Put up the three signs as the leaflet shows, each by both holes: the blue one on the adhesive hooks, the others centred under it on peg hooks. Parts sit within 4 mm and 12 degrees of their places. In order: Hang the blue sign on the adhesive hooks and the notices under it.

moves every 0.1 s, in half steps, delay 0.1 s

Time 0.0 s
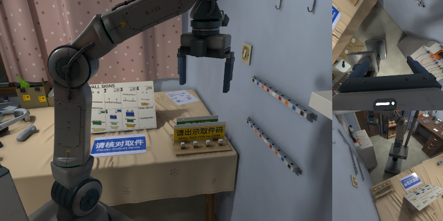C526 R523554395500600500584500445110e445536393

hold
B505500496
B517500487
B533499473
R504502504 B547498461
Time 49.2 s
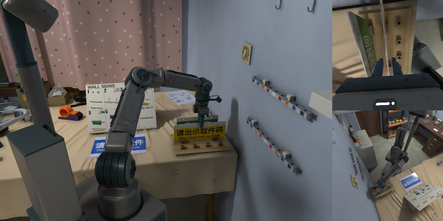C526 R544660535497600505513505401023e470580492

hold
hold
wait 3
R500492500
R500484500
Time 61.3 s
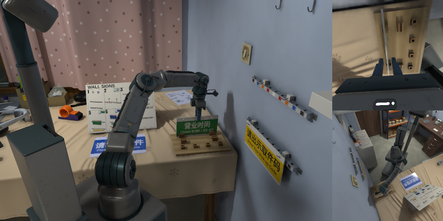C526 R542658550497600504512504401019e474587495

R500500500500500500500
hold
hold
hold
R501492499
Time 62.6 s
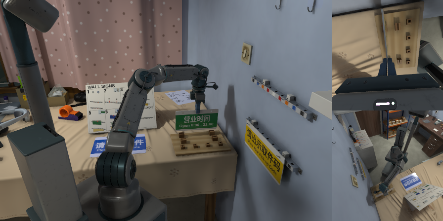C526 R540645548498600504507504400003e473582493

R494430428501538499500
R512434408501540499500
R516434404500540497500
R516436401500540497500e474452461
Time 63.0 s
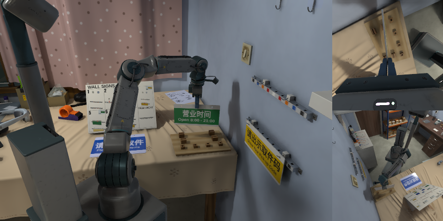C526 R539632534501600506481506402003e463571486

R519436401501540499500e478458463
R518436400501540499500
R519434401500542497500
R518434403500542497500
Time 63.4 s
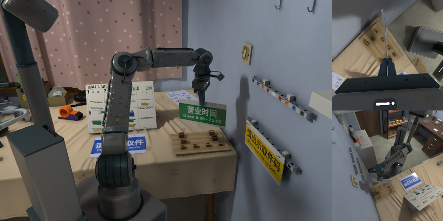C526 R542619514504600507455508411003e458561478

R520434403501540499500
R527438404501540499500e502476473
R534438406501540499500e512484480
R544440410500538497500
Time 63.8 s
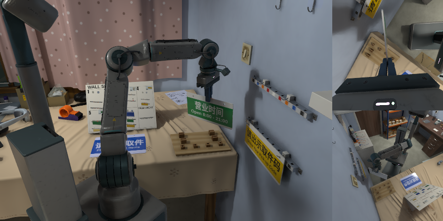C526 R548604492508600506429510431003e457554470

R551440412500538497500
R556440413501538499500
R560440415501538499500
R560442415501536499500
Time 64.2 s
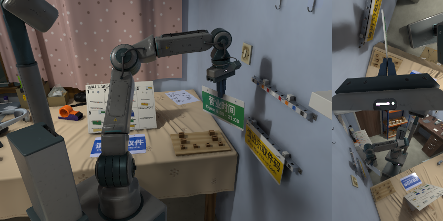C526 R557594476510599505415511449003e463552467

R560442415500536497500e565502484
R560442415500538497500e570506483
R560444418503536497500e575506478
R562454429503532497500
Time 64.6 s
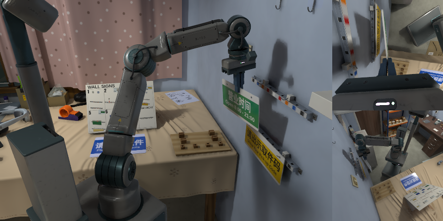C526 R569582459512599502404512473003e477552463

R565468446502524496500
R566488473500514494500
R561504494502504493500
R540506504
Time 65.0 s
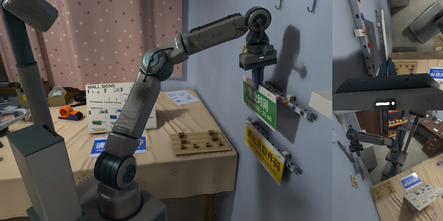C526 R582576450515599501402515488003e492555458

R517502503500500497500
hold
hold
R500500500
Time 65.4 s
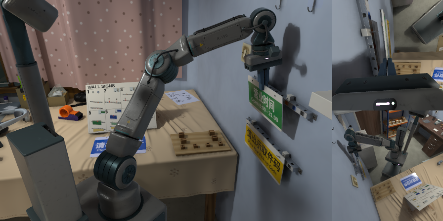C526 R585577450517599502402517488003e496556457

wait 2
R504500499
R508500500
R516502499
R518502499
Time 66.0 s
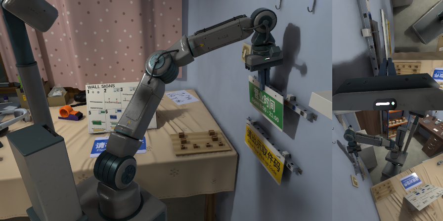C526 R586577450517599502402517488003e497557457

R517504500501500499500
R514506500
R510508502
R510508502500500497500
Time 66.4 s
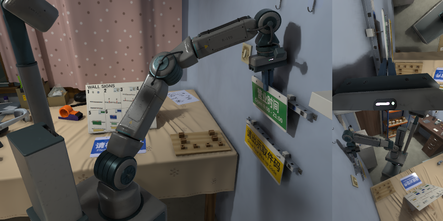C526 R589578450517598502402517488003e500558456

R507506502
R504504502
hold
hold
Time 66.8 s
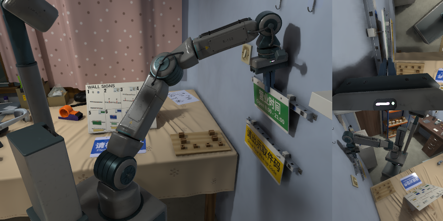C526 R591579451518598502403519488003e500559456

hold
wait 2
R500500500500500500510
hold
hold
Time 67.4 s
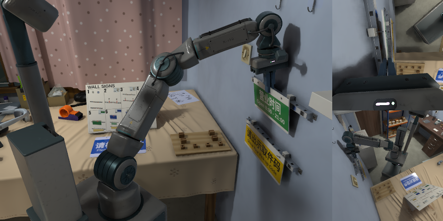C526 R591580451518598502403519488012e501559456

hold
R503500500502500496500
R506498500502500490500
R508496500502500484500
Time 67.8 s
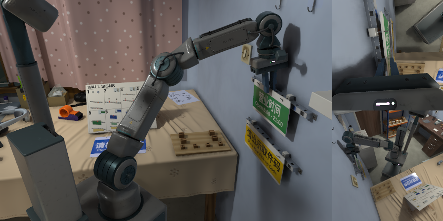C526 R591580451519598502403519488013e500559457

R514494500503502477500
R516496502502502479500
R507496502502500487500
R500494500e494502506
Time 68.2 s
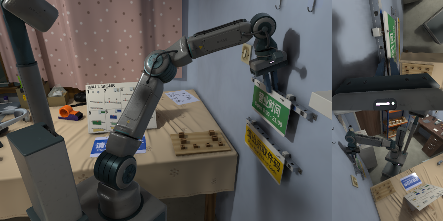C526 R594579451532595504406532489013e494556459

R496488498
R489480500
R479470498
R459470495
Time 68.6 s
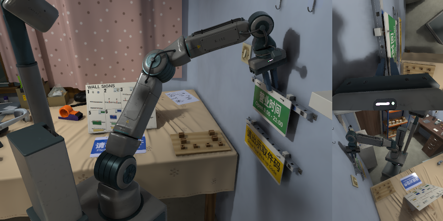C526 R593577451534594504407534489013e493556459

R434476492
R413484490
R401488487e399472508
R411492488
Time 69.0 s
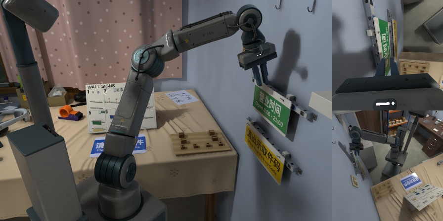C526 R581572449534594505407534489013e481551459

R432494493
R459496495
R482498495
hold
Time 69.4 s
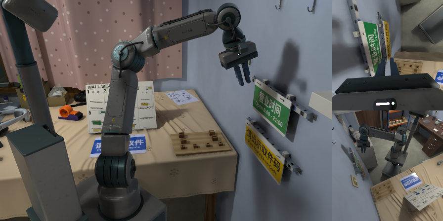C526 R567570448534594505407534488013e466548459

R500500500
hold
B499500501
B495500507
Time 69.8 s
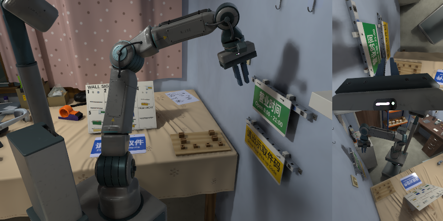C526 R566570447533594504407534489013e466548459

B488500517
B478500529
R497498500 B469499538
B461499546
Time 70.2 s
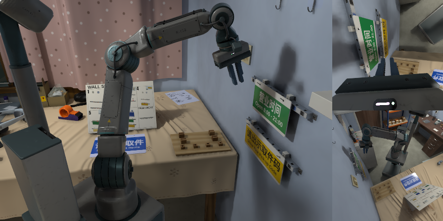C526 R561571451533594506407534483013e460548457

B454498555
R497500500 B448498564
B444497572
B442497577
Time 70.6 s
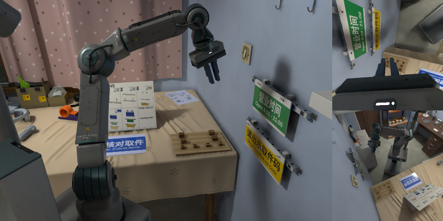C526 R539571456531594512411534468013e439548445

R501500501 B441497580
B441497580
B443497579
B446497575
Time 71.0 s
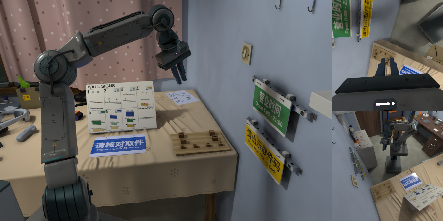C526 R510570457528594518421534449013e415548424

B451497568
B457498560
R503500500 B465499549
B473499537
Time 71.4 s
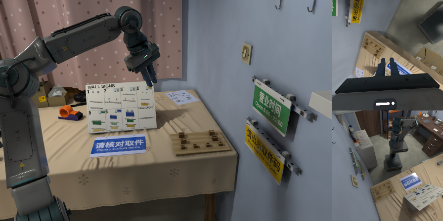C526 R485570452524594524432534435013e398548402

B482500525
R501502501 B491500513
R503502500
hold
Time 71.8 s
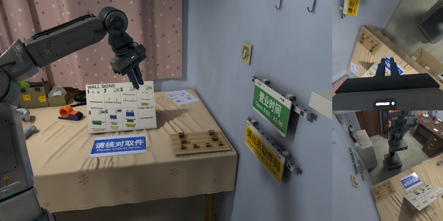C526 R476570449522594525437534430013e393548392

hold
hold
hold
hold
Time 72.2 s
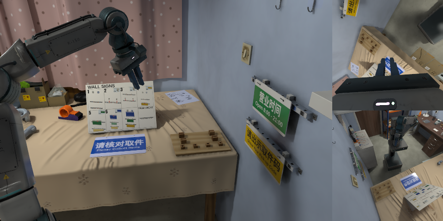C526 R476571449522594525437534430013e393548392

hold
hold
hold
hold
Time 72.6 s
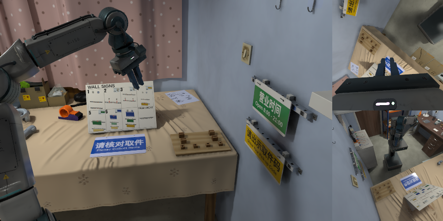C526 R476571449522594525437534430013e393548392

R501504504
R503510511497500497500
R507518521496498496500e501506510
R506526533495496491500e504506513
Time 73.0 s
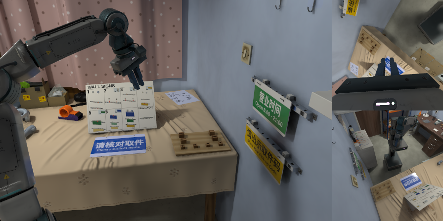C526 R476572450523594524438534429013e393548393

R510534540493496490500e504508516
R510544551492496489500e504512524
R510554560490494487500e506516530
R510564568492492486500e506518533
